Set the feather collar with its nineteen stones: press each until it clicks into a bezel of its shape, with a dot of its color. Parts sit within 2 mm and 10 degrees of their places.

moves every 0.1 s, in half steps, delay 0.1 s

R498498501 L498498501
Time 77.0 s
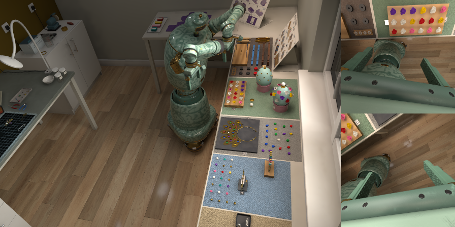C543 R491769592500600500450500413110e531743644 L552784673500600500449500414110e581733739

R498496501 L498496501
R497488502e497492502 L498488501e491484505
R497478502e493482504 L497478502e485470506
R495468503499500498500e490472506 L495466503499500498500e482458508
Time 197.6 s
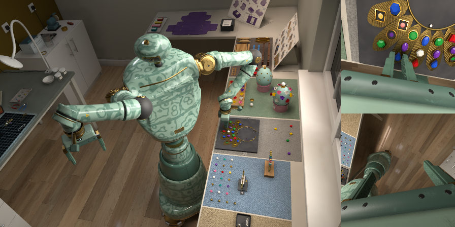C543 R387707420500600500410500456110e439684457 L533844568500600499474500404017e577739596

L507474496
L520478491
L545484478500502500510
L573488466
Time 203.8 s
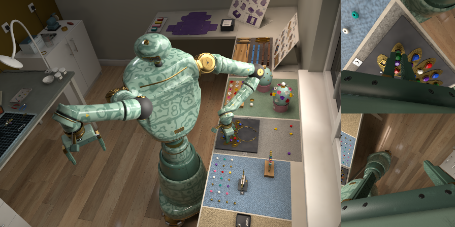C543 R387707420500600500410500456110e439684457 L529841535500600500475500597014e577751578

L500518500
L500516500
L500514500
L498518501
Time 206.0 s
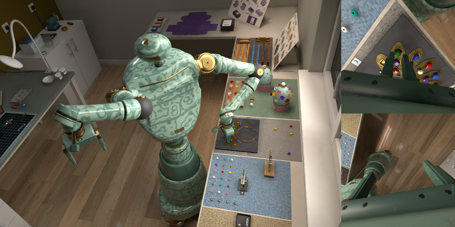C543 R387707420500600500410500456110e439684457 L530840536500600499473501596018e577750578

L592488522500472500500
L610492528500468500500
L617494528500466500500
L620496529500464500500
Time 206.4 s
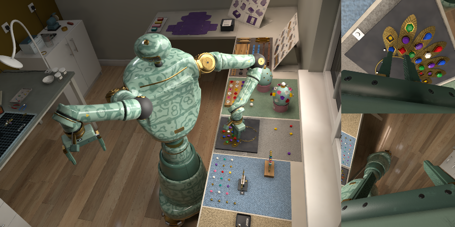C543 R387707420500600500410500456110e439684457 L547838540500600500456501590026e580738587

L620498529500464500500
L621502531500464500500
L620506529502464499500
L620510529502464499500
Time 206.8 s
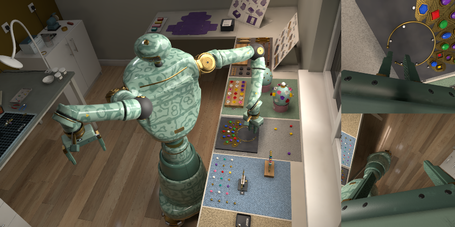C543 R387707420500600500410500456110e439684457 L572838546500600500435500576026e579728594

L617514528499466498500
L609516526499468498500
L592518522500472500500
L565518515500480500500
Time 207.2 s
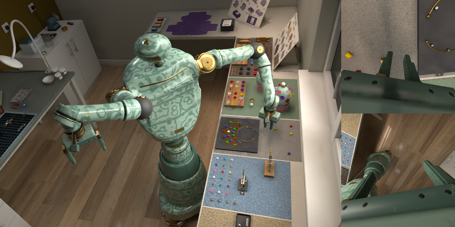C543 R387707420500600500410500456110e439684457 L596840552500600500418500557026e580728594

L541516511501488497500
L517510506501494497500
L504504502
hold
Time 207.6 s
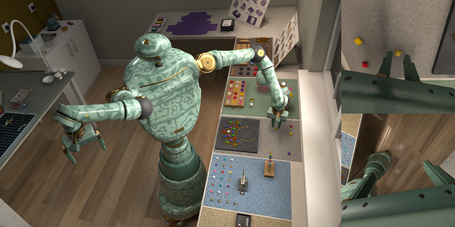C543 R387707420500600500410500456110e439684457 L606844554501600500412501548026e580732591

hold
L500508500500500500497
L500518500500500500497
L500520500
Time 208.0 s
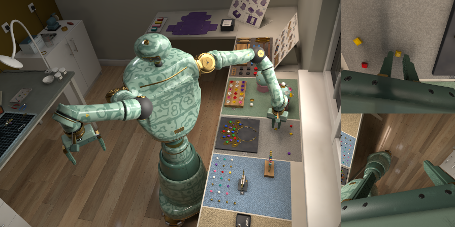C543 R387707420500600500410500456110e439684457 L606845554501600500412501548023e580732591

L500514500
L500508500
L498504501500500500477
hold
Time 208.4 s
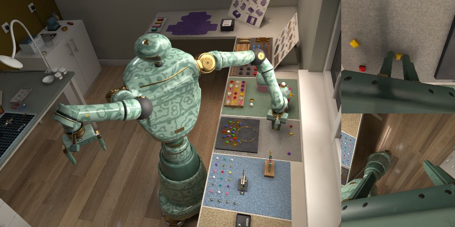C543 R387707420500600500410500456110e439684457 L607848554501600500412501548013e580735590

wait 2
L501498502
L501488502
L497476499
L484470493
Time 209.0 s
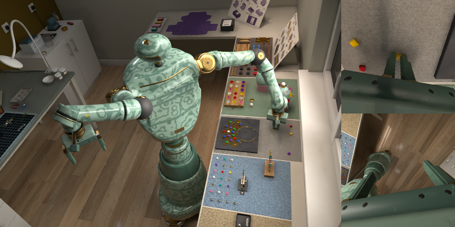C543 R387707420500600500410500456110e439684457 L607847554501600500412501548013e580734590

L464472486500496500500
L435472476500492500500
L406472467500490500500
L386474461500490500500
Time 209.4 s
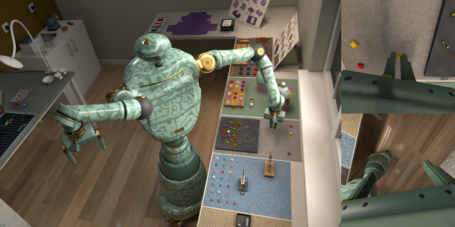C543 R387707420500600500410500456110e439684457 L599841552501600500411501546013e580730593

L378476458499488503500
L377480457499486503500
L377486457501486502500
L377492457500488500500e505536465
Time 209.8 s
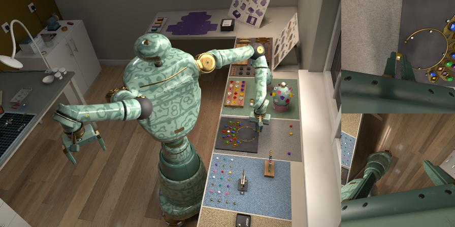C543 R387707420500600500410500456110e439684457 L578837544501600500408501539013e580729593

L380494457500488500500
L390498460500488500500
L404506468501488502500
L433512477
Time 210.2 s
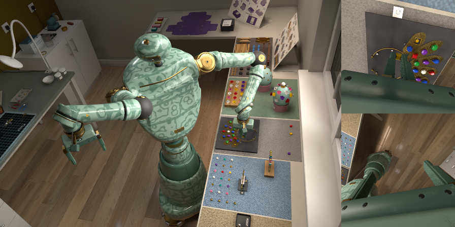C543 R387707420500600500410500456110e439684457 L551835534501600500405501531013e580738585

L457514486498496501500
L480510493
L492502498500498500500
hold
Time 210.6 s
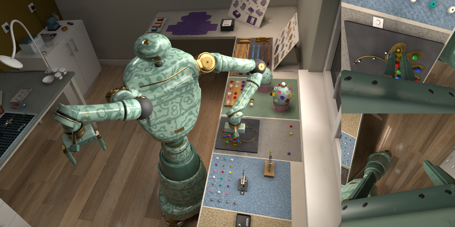C543 R387707420500600500410500456110e439684457 L540838530500600499404501527013e579745580

hold
L503514501
L503526501
L500530500
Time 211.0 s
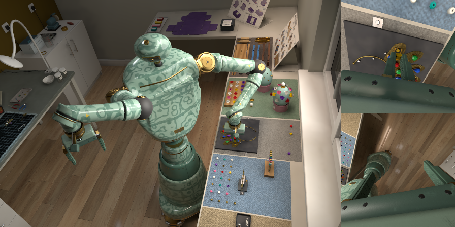C543 R387707420500600500410500456110e439684457 L540838530500600500403500526013e579746579

L498524501
L500518500
L500514500
L500514500
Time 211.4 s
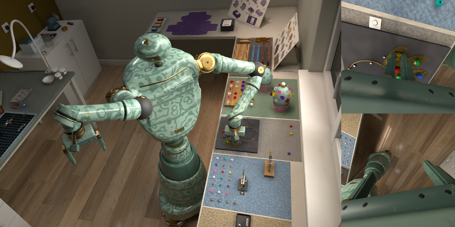C543 R387707420500600500410500456110e439684457 L540844530500600500404500526013e578749578

L500518500
hold
hold
L501506502
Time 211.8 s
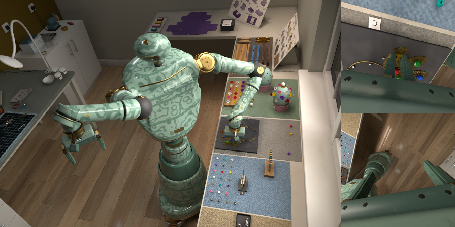C543 R387707421500600500410500456110e439684457 L540844530501600500404501526013e578749578

L501500502
L501498502
hold
hold
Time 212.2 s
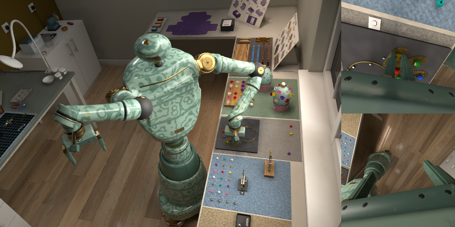C543 R387707420500600500410500456110e439684457 L540844530500600500404500526013e578749578

L500498500500502500510
L500498500500502500504
hold
hold
L498492501
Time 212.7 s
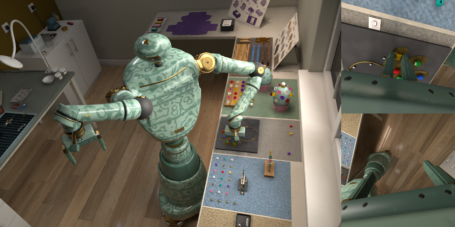C543 R387707420500600500410500456110e439684457 L540844530500600500404500527017e578749578

L500480500
L508474498500494500500
L522478494500486500500
L545482485500472500512
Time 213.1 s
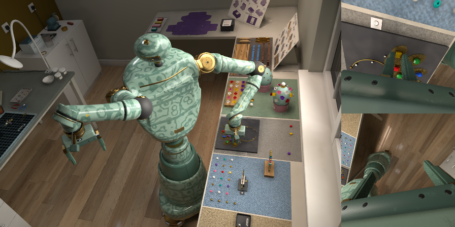C543 R387707420500600500410500456110e439684457 L541841530500600500403500526017e578747579

L573486473500454500500
L595490467498440501500
L606492463497434499500
L612494462499430498500
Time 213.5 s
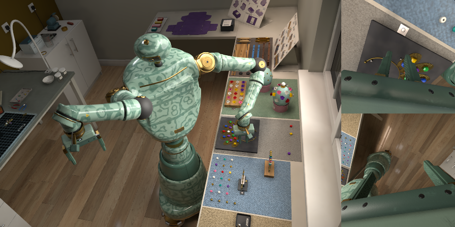C543 R387707420500600500410500456110e439684457 L555838525500600499400500496029e580743580

L611496460499430498500
L611502460497430499500
L612504462499430498500
L612508462499430498500e502512460
